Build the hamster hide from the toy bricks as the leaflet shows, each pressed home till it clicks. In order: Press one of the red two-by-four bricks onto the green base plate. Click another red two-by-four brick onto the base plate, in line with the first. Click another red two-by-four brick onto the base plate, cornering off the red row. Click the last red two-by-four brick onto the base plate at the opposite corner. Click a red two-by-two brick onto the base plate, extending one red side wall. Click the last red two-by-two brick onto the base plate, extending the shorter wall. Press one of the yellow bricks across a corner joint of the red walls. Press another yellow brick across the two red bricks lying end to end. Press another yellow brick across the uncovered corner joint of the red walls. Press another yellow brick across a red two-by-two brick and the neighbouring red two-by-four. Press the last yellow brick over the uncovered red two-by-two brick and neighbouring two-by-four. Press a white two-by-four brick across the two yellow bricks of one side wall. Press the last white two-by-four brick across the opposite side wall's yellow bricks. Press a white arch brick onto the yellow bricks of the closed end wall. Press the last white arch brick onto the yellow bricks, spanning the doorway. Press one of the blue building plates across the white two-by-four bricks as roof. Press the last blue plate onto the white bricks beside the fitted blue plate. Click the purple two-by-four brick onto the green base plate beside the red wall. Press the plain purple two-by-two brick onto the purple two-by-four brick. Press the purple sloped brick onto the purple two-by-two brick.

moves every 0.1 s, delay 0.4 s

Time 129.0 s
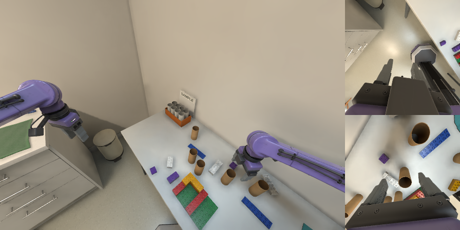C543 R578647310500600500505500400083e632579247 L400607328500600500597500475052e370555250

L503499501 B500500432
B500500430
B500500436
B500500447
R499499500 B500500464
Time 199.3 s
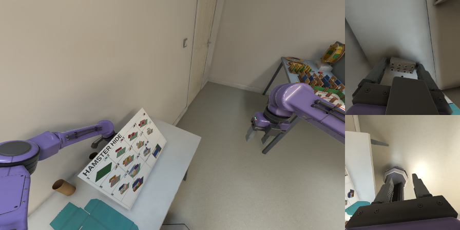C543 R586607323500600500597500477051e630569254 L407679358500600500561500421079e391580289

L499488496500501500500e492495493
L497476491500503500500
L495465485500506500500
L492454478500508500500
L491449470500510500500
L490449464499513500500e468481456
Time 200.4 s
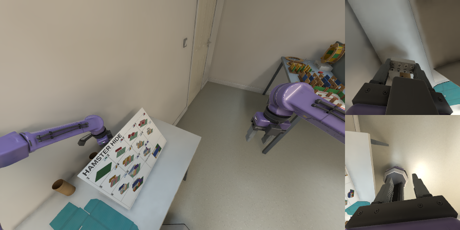C543 R586607323500600500597500477051e630569254 L404659348500600501551501414063e379569276

L489496434499524500500
L491499434499524500500
L493500439499522501500
L494500446499520501500
L496500459499515501500e508526456
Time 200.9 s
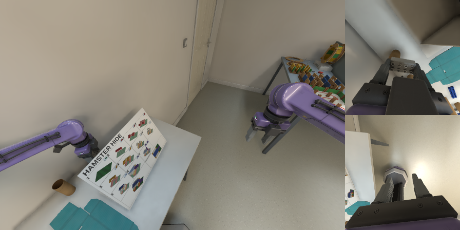C543 R586607323500600500597500477051e630569254 L399647326500600501525501403063e367572250

L497501471498511500500
L498501485
hold
hold
L500500499
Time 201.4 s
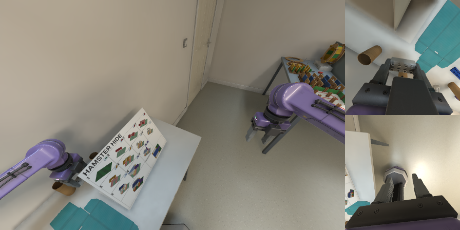C543 R586607323500600500597500477051e630569254 L396647301500600502494502400063e366590222

hold
hold
B500500504
B500500512
B500500522
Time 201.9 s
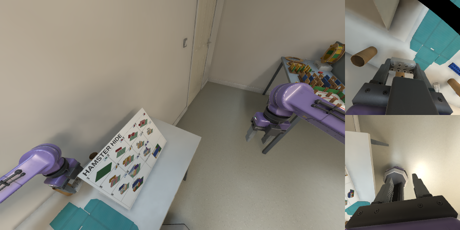C543 R586607323500600500597500477051e630569254 L395647297500600500489500401063e367592218

L499500500 B500500532
B500500540
R499500500 L499500499 B500500548
R499500501 B500500556
R499500501 B500500563
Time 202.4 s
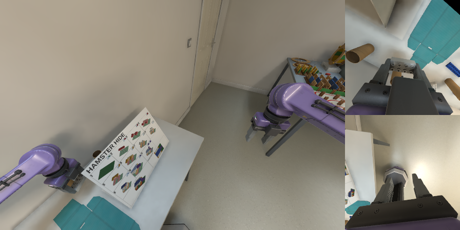C543 R586607323500600500597500477051e630569252 L395647297500600500489500401063e367592220

B500500569
L499500499 B500500575
R499500500 B500500580
L499500499 B500500584
B500500586
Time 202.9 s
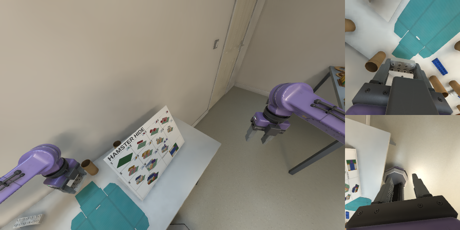C543 R586607324500600500597500477051e630569251 L395647297500600500489500401063e367592221

B500500589
B500500590
B500500590
B500500589
B500500588
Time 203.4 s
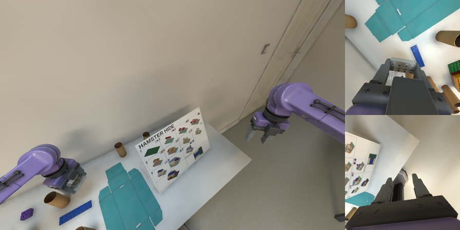C543 R586607324500600500597500477051e631569250 L395647297500600500489500401063e367592222

B500500585
B500500581
B500500576
B500500570
B500500564
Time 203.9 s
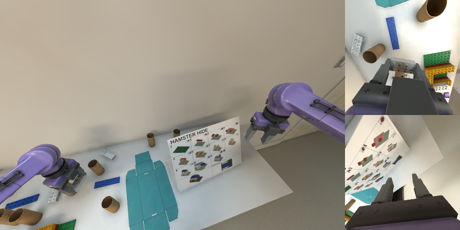C543 R586607324500600500597500477051e631568250 L395647297500600500489500401063e367592222

B500500557
L501500501 B501500549
R501500499 B501500541
B500500532
B499500524
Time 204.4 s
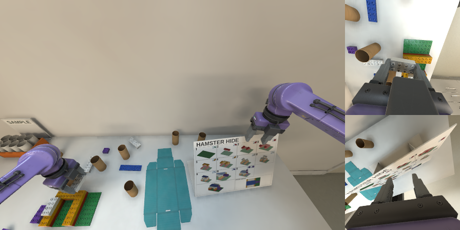C543 R586607324500600500597500477051e630568252 L395647297500600500489500401063e367592220

R501499499 B500500514
R501499498 L501499500
hold
hold
hold
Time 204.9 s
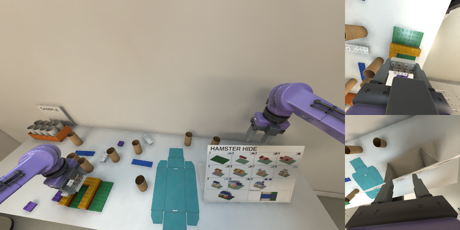C543 R586607323500600500597500477051e630569253 L395647297500600500489500401063e367592219

hold
hold
hold
hold
L502503500
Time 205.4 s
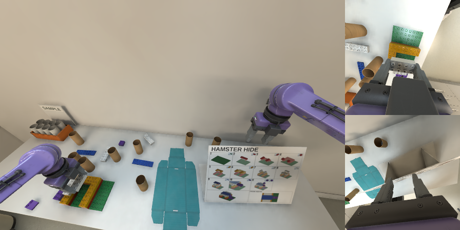C543 R586607323500600500597500477051e630569254 L395647297500600500489500401063e367592218

L503507499500501500500
L506514497
L508520497500502500500
L509525497
L508526498
L505522498501501500500
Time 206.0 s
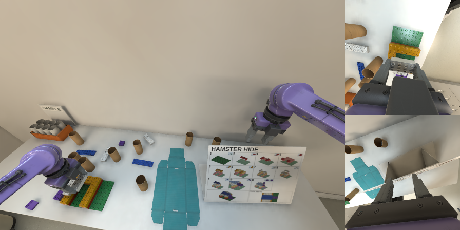C543 R586607323500600500597500477051e630569254 L396648297500600500489500401063e367592219

L503516498
hold
hold
hold
hold
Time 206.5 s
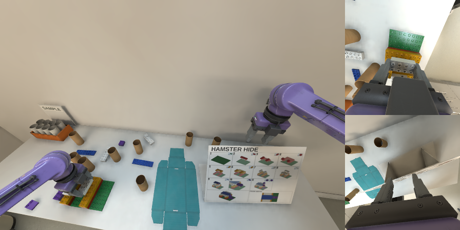C543 R586607323500600500597500477051e630569254 L399658296500600500487500401063e366591220

hold
L500500500
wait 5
L499509500
L498517499
L498520499
L499515499
L500509500500500500500
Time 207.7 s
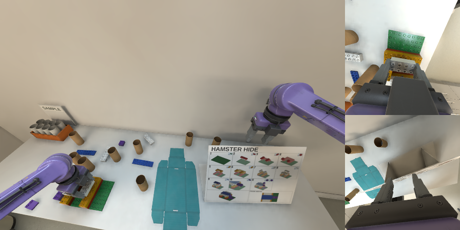C543 R586607323500600500597500477051e630569254 L399660296500600500487500401063e367591219

L500505500
L500503500
L500504500
L500506500
L500508500
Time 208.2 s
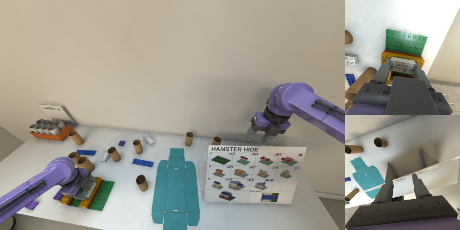C543 R586607323500600500597500477051e630569254 L399666296500600500487500401063e366591221

L500512500
L500514500
L500515499
L500514499
L500510499
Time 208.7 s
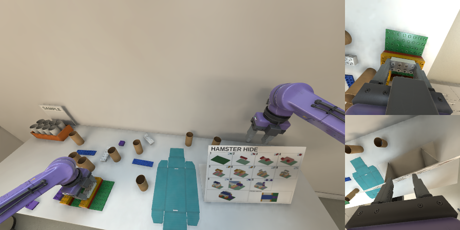C543 R586607323500600500597500477051e629569254 L398667296500600500487500401063e365590222

L500507499
L500506499
hold
hold
hold
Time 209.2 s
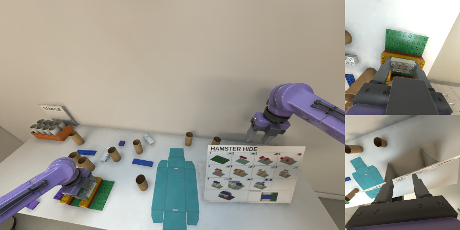C543 R586607323500600500597500477051e629569255 L398667297499600501487501401063e365590223

hold
L500506500
L500509500
L500512500
L500514500
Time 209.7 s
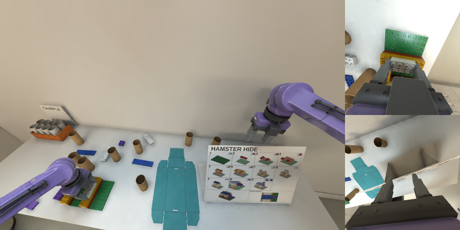C543 R586607323500600500597500477051e629569254 L398667296500600500487500401063e366590222

L499513500
L499512500
L499507500
L499503500
L499502500
hold
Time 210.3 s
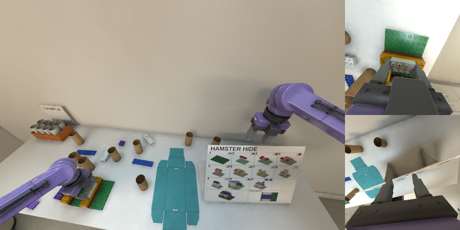C543 R586607324500600500597500477051e629569255 L398668297499600501487501401063e365590224

hold
hold
L500501499499500499521
L500499500
L500494500500499499500
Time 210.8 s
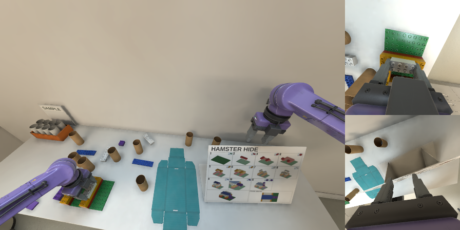C543 R586607323500600500597500477051e630569254 L398668296499600501487500401063e366590222

L501486501500498500500
L501477502500494500500
L501469504500489500500
L501467507500481500500
L502469509500475500500
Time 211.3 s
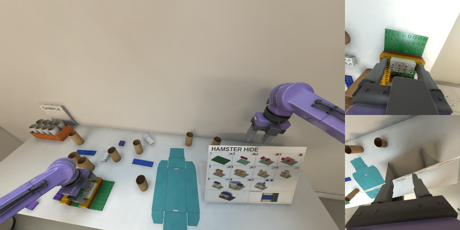C543 R586607323500600500597500477051e630569254 L398667296500600500487500401084e366590221

L503476511500470500500
L503484512500466500500
L503490513500464500500
L503494513500464500500
L504495513500464500500
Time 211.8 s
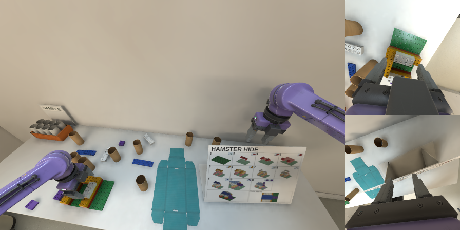C543 R586607323500600500597500477051e630569254 L399656298500600500506500400084e366590221

L504495513500464500500
L504494513500463500500
L504494513500463500500
L504495513500464500500
L505495512500464499500
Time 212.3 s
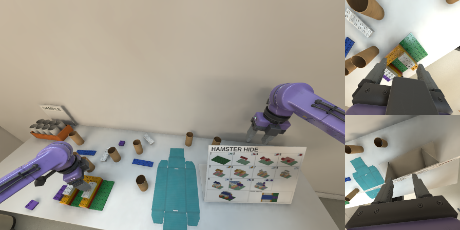C543 R586607323500600500597500477051e630569254 L400651303500600500555500416084e365586228

L505495512500464500500
L505494513500463500500
L505494513500464500500
L506495513500464500500
L506495513500464500500
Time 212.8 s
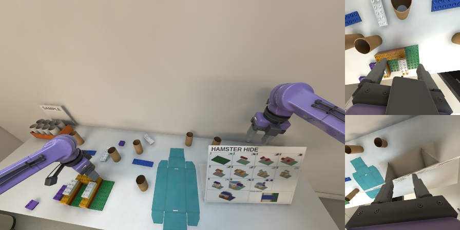C543 R586607323500600500597500477051e630569254 L402648309500600500590500456084e364581235

L506495513500463500500
L506494513501463500500
L506494512501464500500
L507495512501464500500
L507496512500464500500
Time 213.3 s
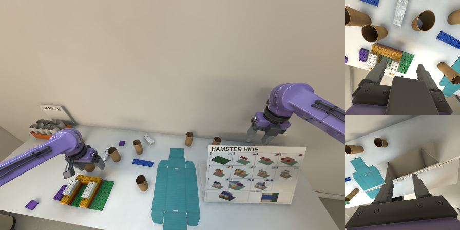C543 R586607323500600500597500477051e630569254 L405646314500600499600500509084e365577242

L507498513500464500500
L507501513500465500500
L506506512500467500500
L506509510500471499500
L504509507500479500500
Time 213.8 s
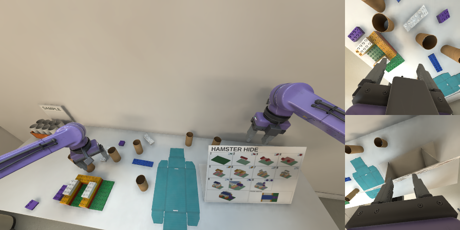C543 R586607323500600500597500477051e630569254 L407644319500600500581500559084e366573248

L503507504501486500500
hold
L501502501
hold
hold
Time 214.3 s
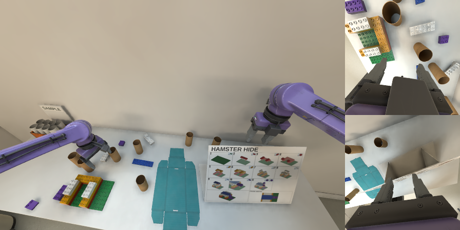C543 R586607323500600500597500477051e630569254 L410646324500600499546501589084e368569255

hold
B500500495
B500500481
B500500462
R502500499 B500500449
B500500450
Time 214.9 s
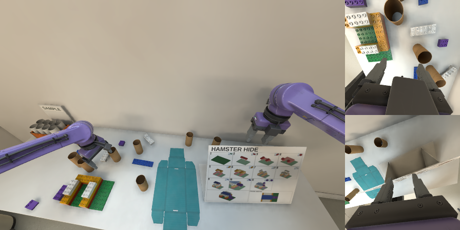C543 R586607323500600500597500477051e630569254 L410647325500600500541500591084e369569255

L502499500 B500500464
hold
R496499500 L497501499
R496499501
hold
